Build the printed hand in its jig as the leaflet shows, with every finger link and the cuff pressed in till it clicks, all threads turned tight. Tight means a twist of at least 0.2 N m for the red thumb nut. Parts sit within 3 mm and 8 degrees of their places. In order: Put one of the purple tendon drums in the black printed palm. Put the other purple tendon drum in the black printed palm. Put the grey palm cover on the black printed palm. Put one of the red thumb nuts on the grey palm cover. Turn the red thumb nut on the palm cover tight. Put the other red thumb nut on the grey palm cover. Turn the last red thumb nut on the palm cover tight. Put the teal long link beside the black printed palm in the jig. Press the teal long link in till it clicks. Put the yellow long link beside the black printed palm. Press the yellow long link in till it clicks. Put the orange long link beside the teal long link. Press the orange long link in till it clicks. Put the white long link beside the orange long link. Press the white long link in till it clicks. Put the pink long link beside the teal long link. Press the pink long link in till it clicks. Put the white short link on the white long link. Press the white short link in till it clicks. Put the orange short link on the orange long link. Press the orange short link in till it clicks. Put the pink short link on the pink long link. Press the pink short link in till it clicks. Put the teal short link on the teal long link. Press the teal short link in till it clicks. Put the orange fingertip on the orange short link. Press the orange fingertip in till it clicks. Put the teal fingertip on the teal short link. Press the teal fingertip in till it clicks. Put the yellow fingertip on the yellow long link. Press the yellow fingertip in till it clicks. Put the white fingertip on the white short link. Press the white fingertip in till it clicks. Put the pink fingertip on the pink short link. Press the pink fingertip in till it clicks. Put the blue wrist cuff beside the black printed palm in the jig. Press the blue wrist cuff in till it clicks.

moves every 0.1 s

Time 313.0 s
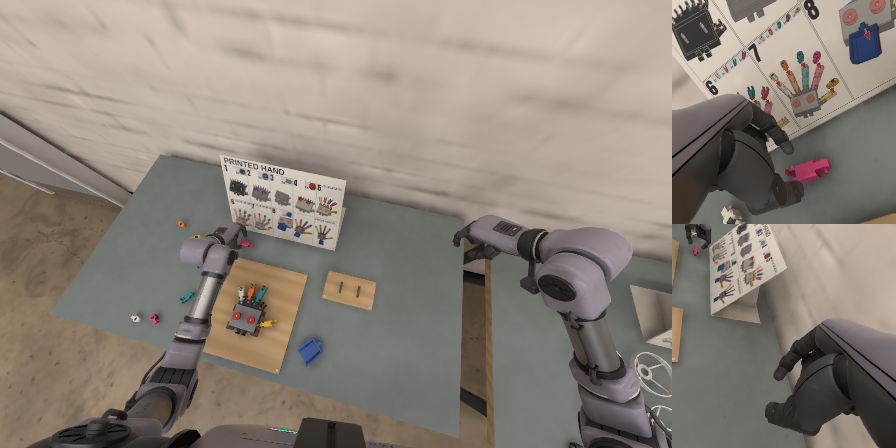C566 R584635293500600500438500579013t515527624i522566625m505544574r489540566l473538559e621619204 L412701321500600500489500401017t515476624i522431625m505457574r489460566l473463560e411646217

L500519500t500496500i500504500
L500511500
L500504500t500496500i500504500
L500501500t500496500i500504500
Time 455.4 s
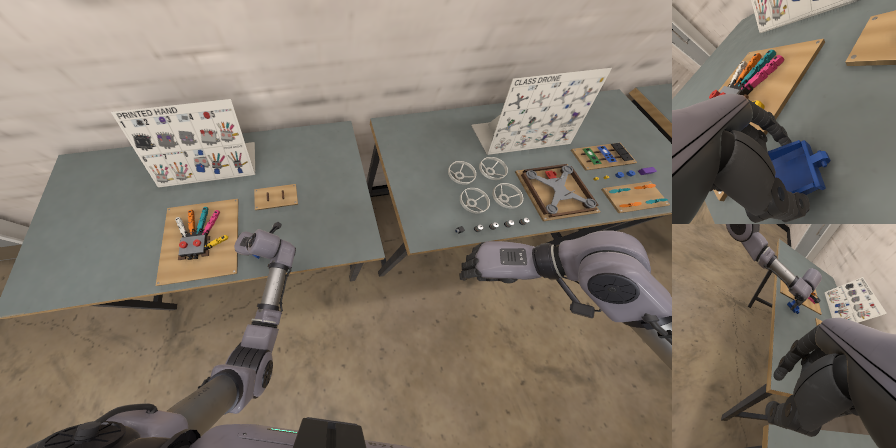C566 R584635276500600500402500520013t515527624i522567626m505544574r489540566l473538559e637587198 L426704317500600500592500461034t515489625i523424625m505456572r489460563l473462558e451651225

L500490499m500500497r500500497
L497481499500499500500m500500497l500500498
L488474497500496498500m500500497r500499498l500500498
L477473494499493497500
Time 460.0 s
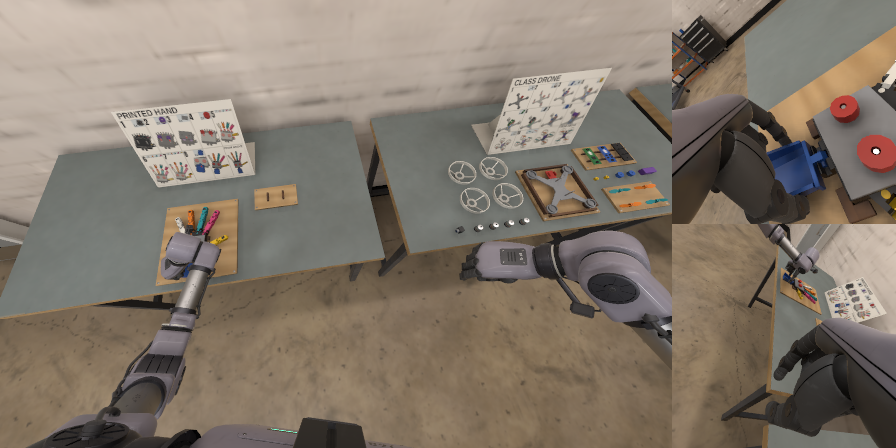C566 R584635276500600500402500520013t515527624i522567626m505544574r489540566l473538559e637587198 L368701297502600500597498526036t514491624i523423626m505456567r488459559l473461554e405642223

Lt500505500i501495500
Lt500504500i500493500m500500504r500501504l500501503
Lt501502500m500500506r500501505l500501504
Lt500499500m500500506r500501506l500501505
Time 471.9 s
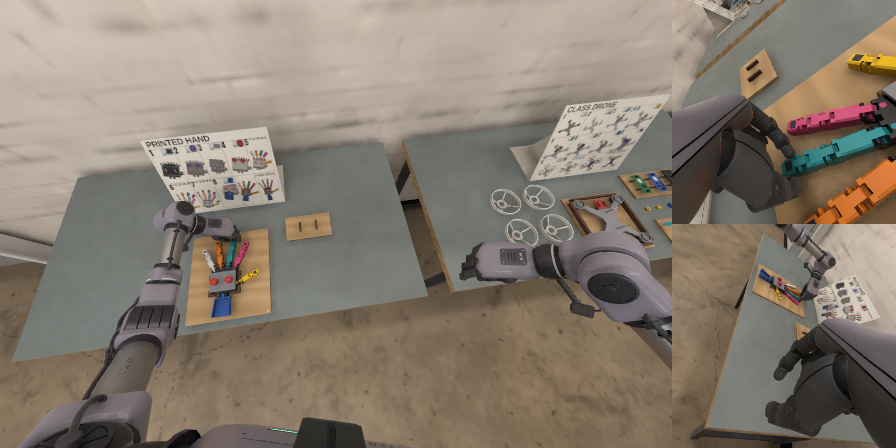C566 R584635276500600500402500520013t515527624i522567626m505544574r489540566l473538559e637587198 L403703323500600500402500480011t515472624i522436625m505456567r489460559l473462554e401633248

Lt500502500i500497500m500500504r500500504l500500503
Lt500501500m500500505r500500505l500500504
L500495500i500498500m500500505r500500505
L500489500t500501500l500500502
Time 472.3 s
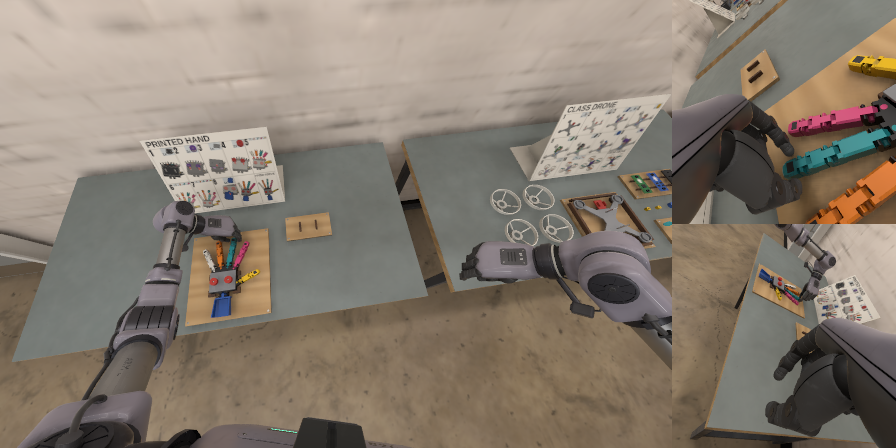C566 R584635276500600500402500520013t515527624i522567626m505544574r489540566l473538559e637587198 L403701323500600500402500481014t514474624i522433625m505457573r489460565l473462558e401633248

L500481500
L500476500m500500501l500500501
L500479500
L500485500
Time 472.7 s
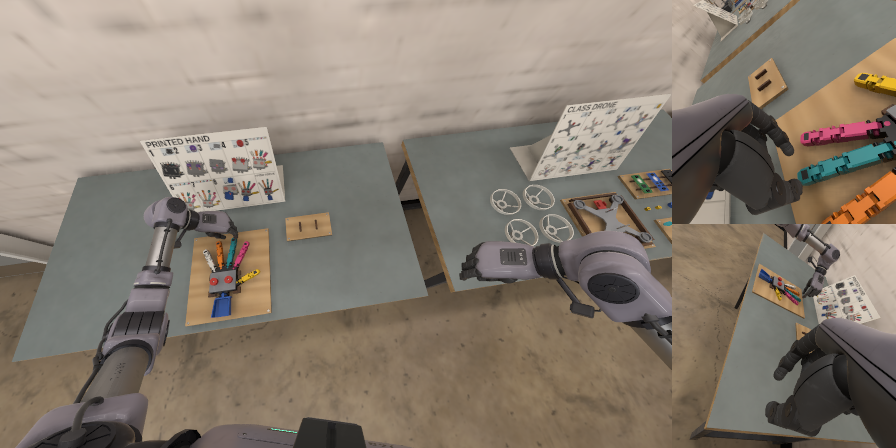C566 R584635276500600500402500520013t515527624i522567626m505544574r489540566l473538559e637587198 L403693323499600500402499481015t514474624i522433625m505457574r489460565l473462559e397632245

L501493500
hold
L500500500
Lr500500501
L500499499t500503500i500497500
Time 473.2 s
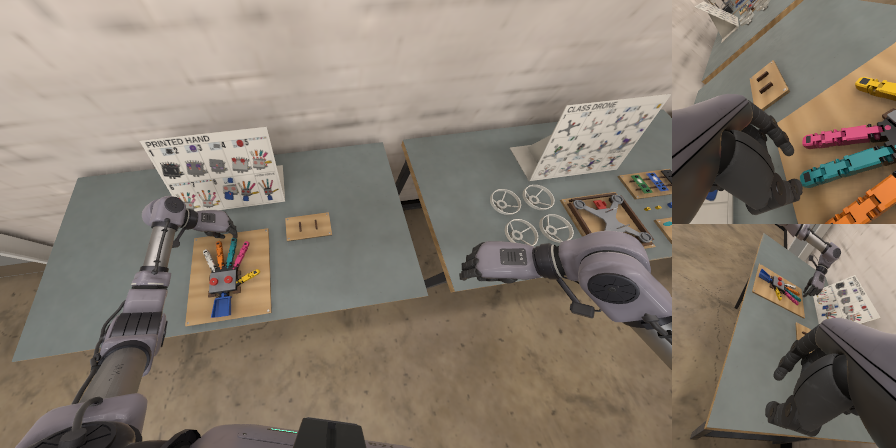C566 R584635276500600500402500520013t515527624i522567626m505544574r489540566l473538559e637587198 L403692323500600500402500480015t514474624i522433625m505457574r489460566l473462559e396631245

L500493498t501507500i501494500
L499485496t501510500i501491500
L498473493t501509500i501491500
L498463489
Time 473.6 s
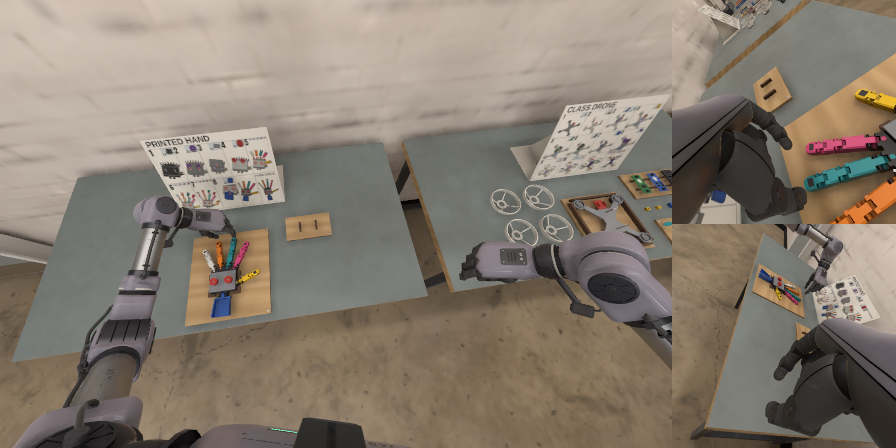C566 R584635276500600500402500520013t515527624i522567626m505544574r489540566l473538559e637587198 L403683321499600500402499480029t515484624i523423625m505457574r489460566l473462559e392630241

L498458487
L498459487500500499500
L499468490
L500479493
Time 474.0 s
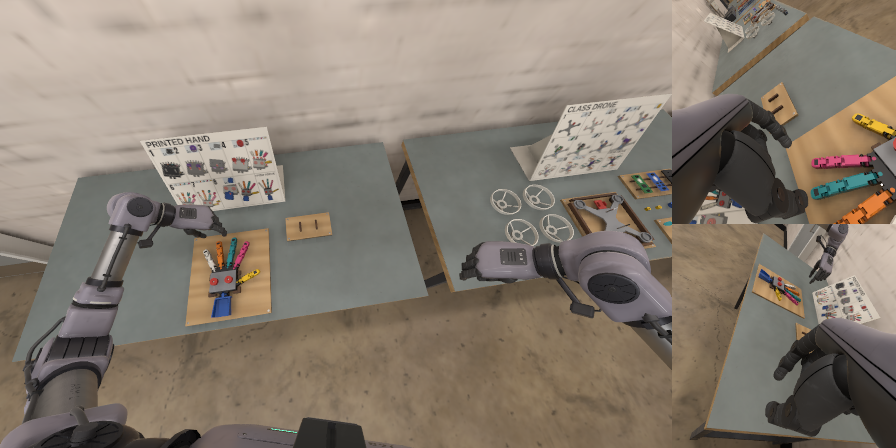C566 R584635276500600500402500520013t515527624i522567626m505544574r489540566l473538559e637587198 L402668316500600500402500480032t515485624i523421625m505457574r489460566l473462559e379620235

L501490497
hold
hold
hold
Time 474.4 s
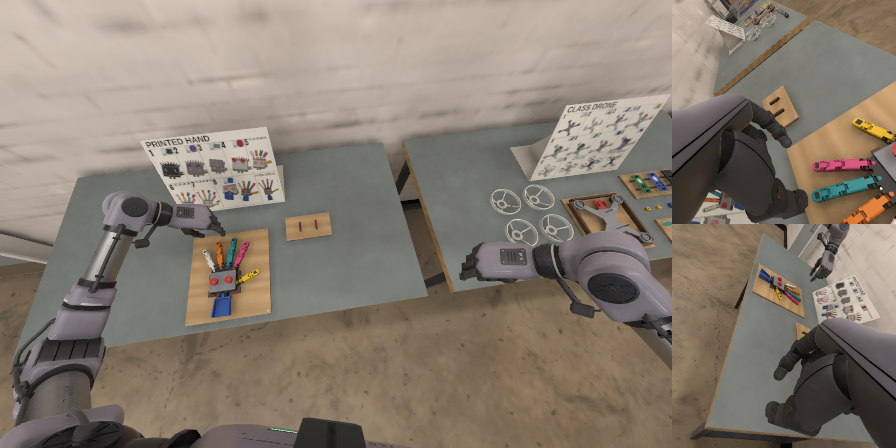C566 R584635276500600500402500520013t515527624i522567626m505544574r489540566l473538559e637587198 L403667316500600500402500480032t515485624i523421625m505457574r489460566l473462559e377618234

hold
hold
hold
hold
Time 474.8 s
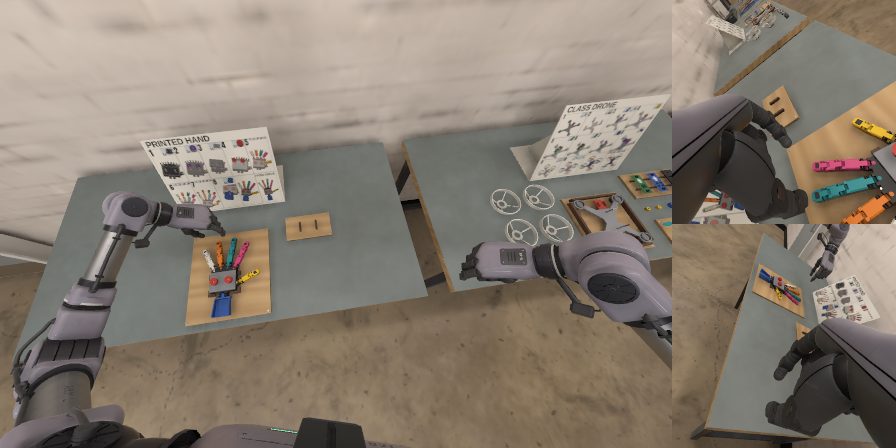C566 R584635276500600500402500520013t515527624i522567626m505544574r489540566l473538559e637587198 L403667316500600500402500480032t515485624i523421625m505457574r489460566l473462559e377618234

hold
hold
hold
hold
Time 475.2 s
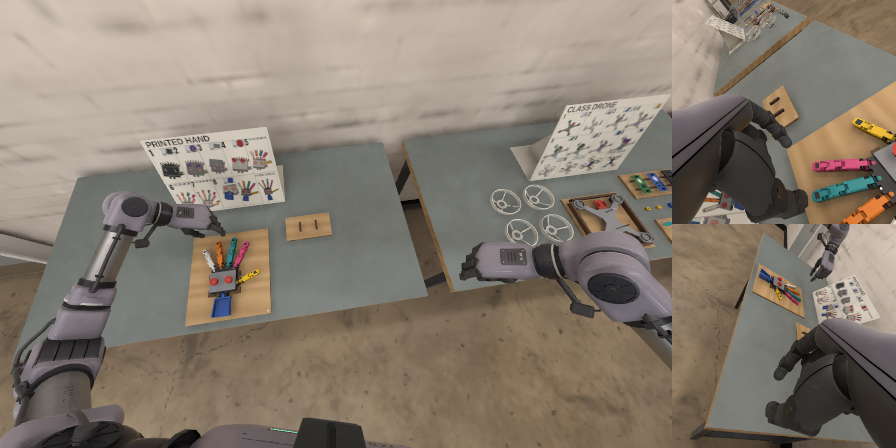C566 R584635276500600500402500520013t515527624i522567626m505544574r489540566l473538559e637587198 L403667316500600500402500480032t515485624i523421625m505457574r489460566l473462559e377618234

done
